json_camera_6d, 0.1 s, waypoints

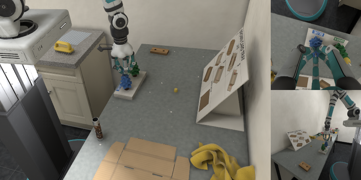R -53 -97 1107, 7 77 64, 84 -39 38, 16, tips 0 -16 146, 15 -5 146, 9 13 146, -10 12 146, -15 -5 146. Base. Camera 1568, -7 -77 -64
{"arm": {"position": [-0.053, -0.097, 1.107], "rotation": [-0.544, -0.505, 0.670, 0.836, -0.394, 0.382], "gripper": 0.016, "thumb": [0.000, -0.016, 0.146], "index": [0.015, -0.005, 0.146], "middle": [0.009, 0.013, 0.146], "ring": [-0.010, 0.012, 0.146], "little": [-0.015, -0.005, 0.146]}, "base": [0.000, 0.000, 0.000]}

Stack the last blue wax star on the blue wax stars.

{"arm": {"position": [-0.053, -0.086, 1.116], "rotation": [-0.544, -0.504, 0.670, 0.836, -0.396, 0.381], "gripper": 0.001, "thumb": [0.000, -0.012, 0.144], "index": [0.010, -0.003, 0.144], "middle": [0.006, 0.010, 0.144], "ring": [-0.007, 0.008, 0.143], "little": [-0.011, -0.004, 0.144]}, "base": [0.000, 0.000, 0.000]}
